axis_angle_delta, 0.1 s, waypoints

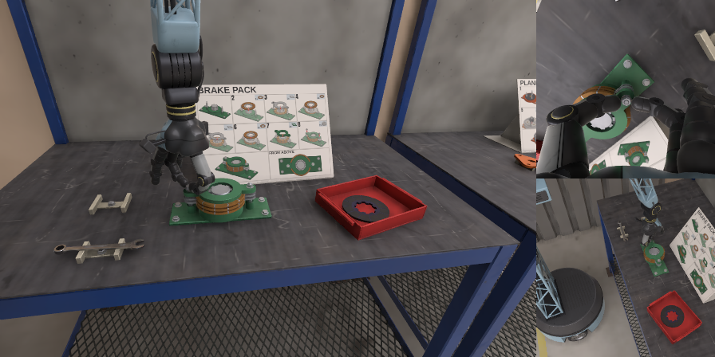R 627 -262 79, 0 0 -100, 80 59 0, 15, tips 0 -19 157, 30 99 175, 0 19 160, -30 99 174. Base. Camera -1 -283 447, 84 -24 -49, -25 -97 4

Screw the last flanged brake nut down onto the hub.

position: 0.1 0.1 0.0; rotation: 0.00 0.00 1.00 36.8; gripper: 1.4; thumb: 0.0 0.2 0.1; index: 0.0 2.6 -1.8; middle: 0.0 -0.1 0.0; ring: 0.0 2.6 -1.8
base: 0.0 0.0 0.0
